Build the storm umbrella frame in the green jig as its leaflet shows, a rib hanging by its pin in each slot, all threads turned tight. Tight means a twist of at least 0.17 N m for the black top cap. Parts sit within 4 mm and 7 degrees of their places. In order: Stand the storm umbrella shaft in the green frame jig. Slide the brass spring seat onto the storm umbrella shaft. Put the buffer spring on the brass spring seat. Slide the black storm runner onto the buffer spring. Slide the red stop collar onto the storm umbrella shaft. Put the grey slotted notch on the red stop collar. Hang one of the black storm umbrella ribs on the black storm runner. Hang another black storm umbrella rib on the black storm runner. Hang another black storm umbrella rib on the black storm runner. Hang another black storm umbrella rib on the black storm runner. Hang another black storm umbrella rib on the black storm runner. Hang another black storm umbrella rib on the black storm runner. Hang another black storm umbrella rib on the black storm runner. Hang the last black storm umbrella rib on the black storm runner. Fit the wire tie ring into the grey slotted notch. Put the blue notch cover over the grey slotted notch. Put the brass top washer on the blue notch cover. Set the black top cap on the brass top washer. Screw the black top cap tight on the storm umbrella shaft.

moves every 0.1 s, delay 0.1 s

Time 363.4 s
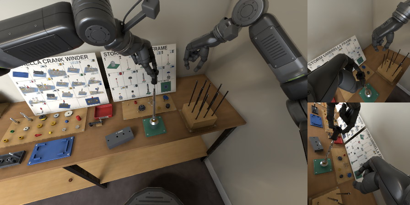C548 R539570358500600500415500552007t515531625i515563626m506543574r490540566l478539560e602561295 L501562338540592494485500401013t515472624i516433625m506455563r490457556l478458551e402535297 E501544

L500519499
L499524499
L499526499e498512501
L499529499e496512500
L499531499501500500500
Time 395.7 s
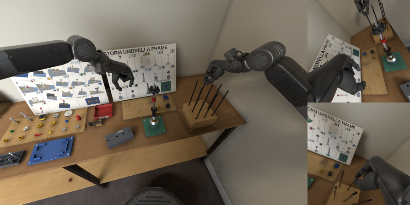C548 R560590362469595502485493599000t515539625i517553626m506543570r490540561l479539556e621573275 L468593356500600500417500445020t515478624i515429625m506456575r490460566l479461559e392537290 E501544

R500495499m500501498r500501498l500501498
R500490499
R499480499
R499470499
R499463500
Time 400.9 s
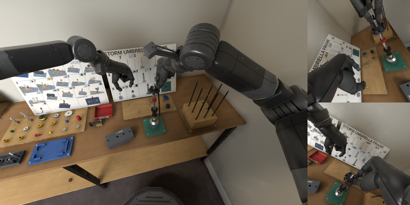C548 R505576340478598501479495598000t515538625i517553626m506544567r490541559l479540554e592565301 L468594356501600500417500445020t515478624i515429625m506456575r490459566l479461559e392537290 E501544

hold
hold
Rt501506498i501494498m500500499
Rt500502499i500498499
Rt500499500i500501500m500500501
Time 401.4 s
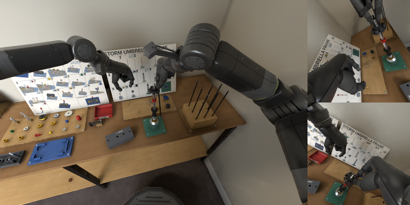C548 R505576340478598501479495598000t515538625i516553626m506544567r490541559l479540554e592565301 L468594356501600500417500445020t515478624i515429625m506456575r490460566l479461559e392537290 E501544

Rt500499500i500501500m500500501
Rt500498500i500502500
Rt500498500i500502500
Rt500495500i499506500r500500501l500500501
Rt500494500i499508500m500499503r500500502l500499502
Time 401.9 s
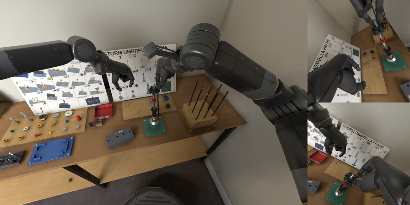C548 R505576340478598501479495598000t515535625i516556626m506544568r490541559l479540554e592565301 L468594356500600500417500445020t515478624i515429625m506456575r490460566l479461559e392537290 E501544

Rt500496500m500498504l501498503
Rm500500505r500500502
Ri500501500m500500502r500500502l500500502
Rm500500502l500500502
Rm500500502r499500502
R501496499r499500502l500500502
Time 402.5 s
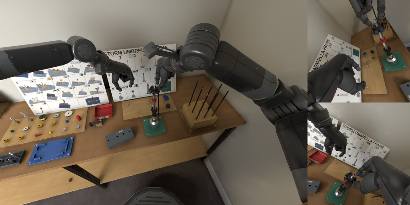C548 R505576340478598501479495598007t515531625i516562626m506543573r491541563l479538558e592565301 L468594356501600500417500445020t515478624i515429625m506456575r490459566l479461559e392537290 E501544

R501492499
R504488501500500499500r500500502
R509486503501500497500
R518488507502501494500
R527492510502501490500
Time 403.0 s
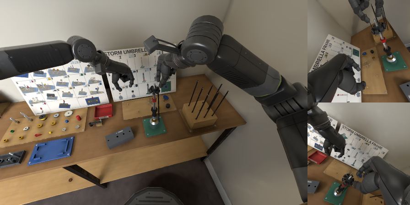C548 R508572341481598501479494598007t515531625i516562626m506543574r490541565l478539559e592561301 L468594356501600500417501445020t515478624i515429625m506456575r490460566l479461559e392537290 E501544

R536498514503501487500
R543504517504501485500
R546508519504502484500
R548509519504502483500e519493489
R546510518504502484500e518494489
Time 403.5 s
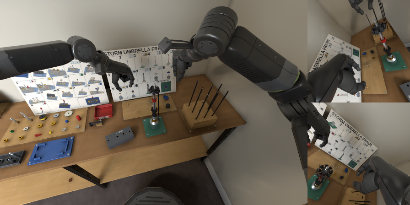C548 R528573349504600507480494598007t515531625i516562626m506543574r490541566l478539559e600558297 L468594356501600500417500445020t515478624i515429625m506456575r490459566l479461559e392537290 E501544

R544510518504501484500
R537511515503501487500
R528510511503501490500
R518510507502501493500
R510507503
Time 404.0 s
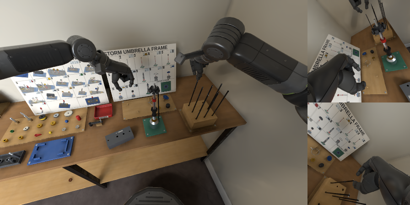C548 R547579357527596512480493598007t515531625i516562626m506543574r490541566l478539559e606557293 L468593356500600500417500445020t515478624i515429625m506456575r490459566l479461559e392537290 E501544

hold
R501501499500500499500
hold
hold
hold
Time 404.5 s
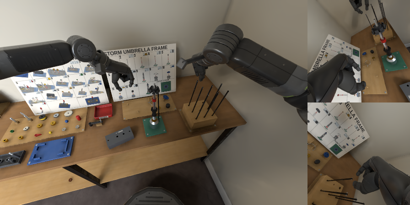C548 R549580358529595512481493598007t515531625i516562626m506543574r490541566l478539559e607558293 L468593356500600500417500445020t515478624i515429625m506456575r490459566l479461559e392537290 E501544

hold
hold
R499499499
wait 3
R500502498
R501506499
R501514499501500501500
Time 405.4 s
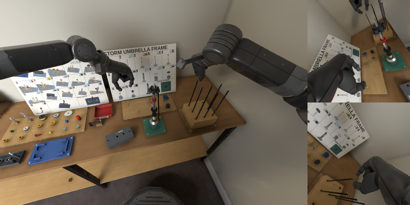C548 R548581358529595512480493598007t515531625i516562626m506543574r490541566l478539559e607559292 L468593356500600500417500445020t515478624i515429625m506456575r490459566l479461559e392537290 E501544

R501520500
R500520500
R500514501
R500507500
hold
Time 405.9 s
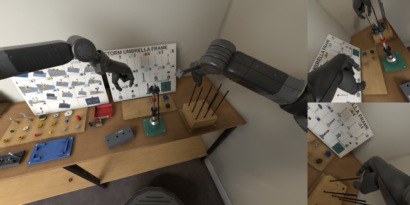C548 R548590359529595513481493598007t515531625i516562626m506543574r490541566l478539559e607563291 L468593356500600500417500445020t515478624i515429625m506456575r490459566l479461559e392537290 E501544

hold
Rt500504500i500496500
Rt500506500i500494500
Rt500506500i500493500
Rt500506500i501493500
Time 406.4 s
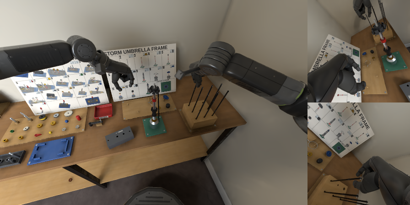C548 R548590359529595513481492598001t515535625i516558626m506543574r490541566l478539559e608563291 L468593356500600500417500445020t515478624i515429625m506456575r490459566l479461559e392537290 E501544

Rt500506499i501493499
Rt500506500
Rt501503499i501495499
Rt501507497i501492497m500500497r500500498l501501498
Rt501506497r500500497
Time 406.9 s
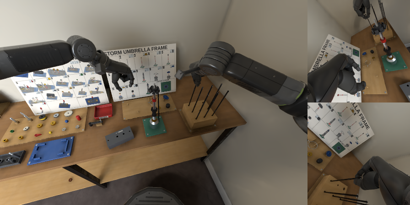C548 R549590359529595513481492598000t515539625i516554626m506543574r490541565l478539559e608563291 L468593356500600500417500445020t515478624i515429625m506456575r490460566l479461559e392537290 E501544

Rt500508497i501491497m500500497l501500497
Ri501493498m500500497r500500497l500500498
hold
Rt501508498m500500497r500500497l500501498
hold
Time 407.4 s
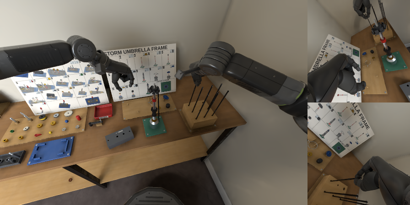C548 R548590359529595513481492598000t514539624i516553626m506544568r490541561l479540555e608563291 L468593356500600500417500445020t515478624i515429625m506456575r490460566l479461559e392537290 E501544

R500496499i501492497m500500497r500501498l500501498
R500490499
R500480499
R500470499e497483504
R499463499
R498462499
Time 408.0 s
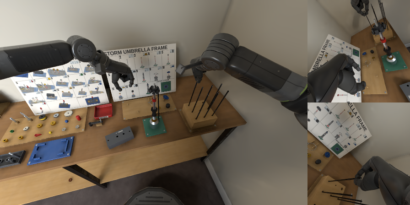C548 R548581359529595513481492598000t514539625i516553626m507544566r490542559l478540554e607557292 L468593356500600500417500445020t515478624i515429625m506456575r490459566l479461559e392537290 E501544

R492470498
R484481497
R473491495499500501500
R462498493
R454501491500500502500e469496518
